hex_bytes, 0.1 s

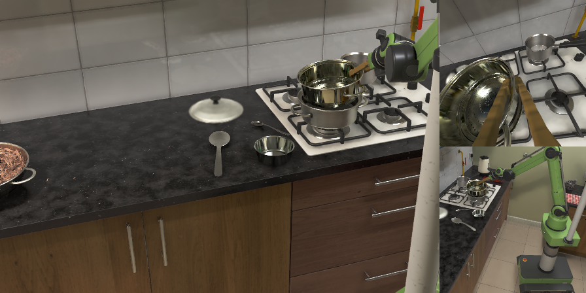R 402 800 1826, -26 59 76, 95 4 30, 4. Camera 989, -2 50 87, 100 4 0

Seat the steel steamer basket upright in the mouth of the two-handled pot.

7E77ED811800800800FF0
